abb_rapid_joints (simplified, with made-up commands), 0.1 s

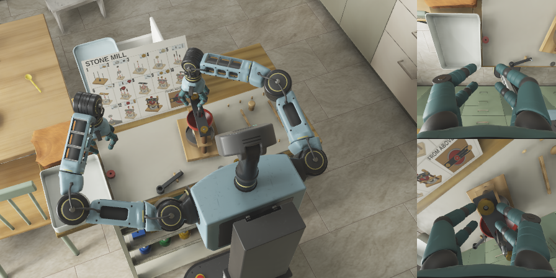R joints 111 7 -107 62 -66 88 -6, 545 -20 191, 1 0 -100, -53 -85 0, 33, tips 18 -24 131, 19 25 131, -19 24 131, -19 -25 131. L joints 122 73 -91 103 -72 116 -55, 403 360 300, 0 -1 -100, 0 -100 1, 31, tips 19 23 131, 19 -24 131, -19 -24 131, -19 24 131. Torso joints 715. Base. Camera -532 362 1649, 51 -21 -83, -37 -93 1
T_ROB_R: MoveAbsJ [110.7,7.1,-106.8,62.0,-65.7,87.5,-6.4], v10, fine, tool0;
T_ROB_R: g_MoveTo 32.5;
T_ROB_R: Set_thumb [18.3,-24.2,131.0];
T_ROB_R: Set_index [18.6,24.5,131.2];
T_ROB_R: Set_middle [-18.6,24.1,131.0];
T_ROB_R: Set_ring [-18.6,-24.5,131.5];
T_ROB_L: MoveAbsJ [122.2,72.8,-91.2,103.3,-72.5,115.8,-55.4], v10, fine, tool0;
T_ROB_L: g_MoveTo 31.1;
T_ROB_L: Set_thumb [18.9,23.3,131.3];
T_ROB_L: Set_index [18.6,-23.9,131.2];
T_ROB_L: Set_middle [-18.6,-23.6,130.7];
T_ROB_L: Set_ring [-18.6,23.7,130.7];
Set_torso [714.8];
Set_base [0.0,0.0,0.0];

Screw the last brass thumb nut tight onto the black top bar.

T_ROB_R: MoveAbsJ [109.2,10.3,-103.8,65.2,-68.9,88.7,-42.0], v150, fine, tool0;
T_ROB_R: g_MoveTo 32.2;
T_ROB_R: Set_thumb [18.3,-24.7,131.0];
T_ROB_R: Set_index [18.6,24.6,131.3];
T_ROB_R: Set_middle [-18.6,23.8,131.2];
T_ROB_R: Set_ring [-18.6,-24.4,131.5];
T_ROB_L: g_MoveTo 31.5;
T_ROB_L: Set_thumb [18.9,23.5,131.3];
T_ROB_L: Set_index [18.6,-24.3,131.3];
T_ROB_L: Set_middle [-18.6,-23.9,130.8];
T_ROB_L: Set_ring [-18.6,24.1,130.8];
